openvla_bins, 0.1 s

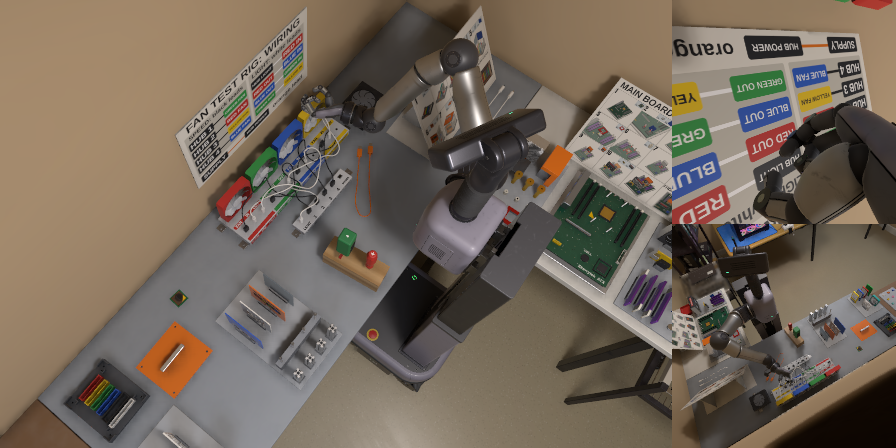R -77 -372 1554, -58 -81 -1, -81 58 13, 8, tips 15 25 90, 15 54 92, 5 37 63, -8 34 55. Base. Camera 2443, 5 -36 -93

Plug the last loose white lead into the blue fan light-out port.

144 117 128 134 130 116 26 128 128 128 128 128 128 128 128 128 128 128 128 128 128 128
